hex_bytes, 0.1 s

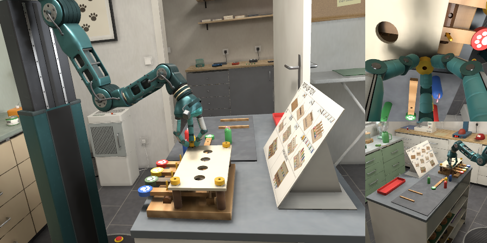R -6 349 950, 0 100 0, -83 0 55, 19, tips 0 -20 152, 14 8 152, -15 9 152. Base. Camera 466, -3 28 96, 100 10 0

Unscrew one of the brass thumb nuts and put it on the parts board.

8008008008048077F3F85800800800800800800800800800800800800
